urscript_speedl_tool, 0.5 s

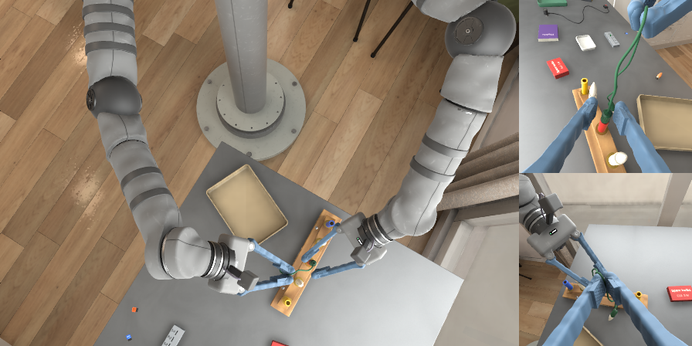R 43 798 -49, 77 62 -17, -22 0 -98, 1. L 113 899 -33, -68 60 -41, -51 0 86, 25. Camera 1826, -1 98 20, 100 1 0

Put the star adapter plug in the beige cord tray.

speedl(in_tool([0.000, 0.000, 0.000, 0.00, 0.00, 0.00]), a=5) # right
rq_move(255) # right
speedl(in_tool([-0.002, 0.000, -0.001, -0.14, -0.01, 0.11]), a=5) # left
rq_move(203) # left
